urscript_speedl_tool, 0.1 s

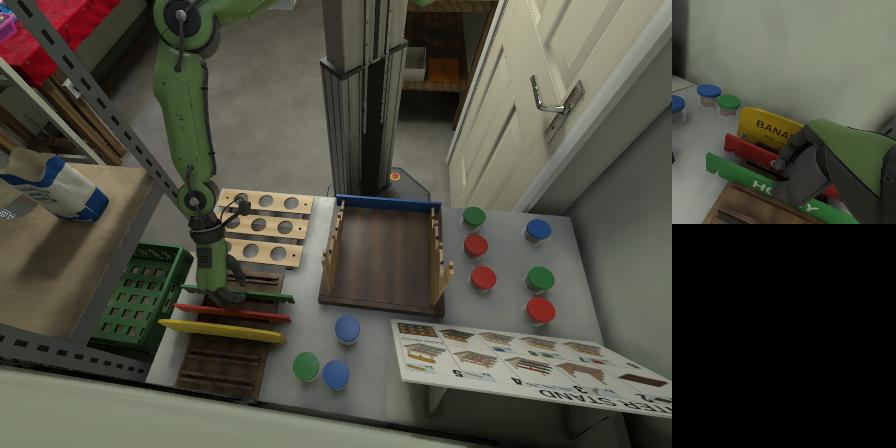R -249 668 247, 21 98 -6, -17 -2 -98, 15, tips 15 32 125, 24 62 125, 6 61 126, -10 40 66. Base. Camera 741, -5 85 52, 100 6 0

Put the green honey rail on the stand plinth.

speedl(in_tool([-0.046, -0.003, -0.014, -0.14, 0.46, -0.17]), a=5)
rq_move(216)
set_thumb([0.000, 0.000, 0.000])
set_index([0.000, 0.000, 0.000])
set_middle([0.000, 0.000, 0.000])
set_ring([0.000, 0.000, 0.000])
set_base([0.000, 0.000, 0.00])
